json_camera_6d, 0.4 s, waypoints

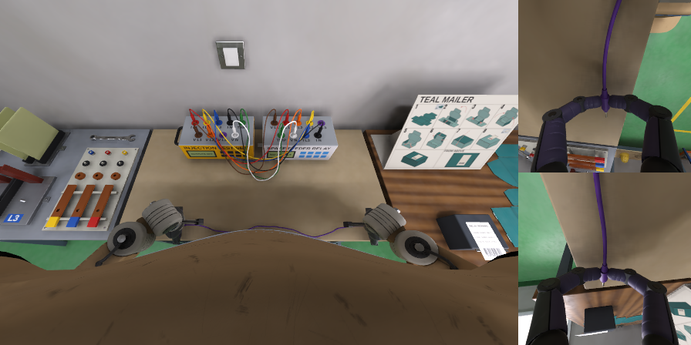R 402 196 629, 41 32 86, 4 -94 33, 7, tips 0 -12 129, 0 11 130. L -285 192 628, -23 36 90, 6 93 -36, 6, tips 0 12 129, 0 -11 130. Base. Head 0 63. Camera 671, 0 -45 -89
{"right": {"position": [0.402, 0.196, 0.629], "rotation": [-0.913, 0.098, 0.396, 0.043, -0.942, 0.333], "gripper": 0.007, "thumb": [0.000, -0.012, 0.129], "index": [0.000, 0.011, 0.130]}, "left": {"position": [-0.285, 0.192, 0.628], "rotation": [0.971, 0.030, 0.236, 0.059, 0.931, -0.360], "gripper": 0.006, "thumb": [0.000, 0.012, 0.129], "index": [0.000, -0.011, 0.130]}, "base": [0.000, 0.000, 0.000], "head": [0.000, 1.099]}

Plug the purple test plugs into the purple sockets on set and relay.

{"right": {"position": [0.379, 0.106, 0.620], "rotation": [-0.959, -0.167, 0.229, 0.160, -0.986, -0.049], "gripper": 0.000, "thumb": [0.000, -0.001, 0.121], "index": [0.000, -0.009, 0.116]}, "left": {"position": [-0.247, 0.095, 0.610], "rotation": [0.965, -0.253, 0.064, 0.256, 0.965, -0.057], "gripper": 0.000, "thumb": [0.000, -0.002, 0.120], "index": [0.000, 0.010, 0.116]}, "base": [0.000, 0.000, 0.000], "head": [-0.003, 1.097]}
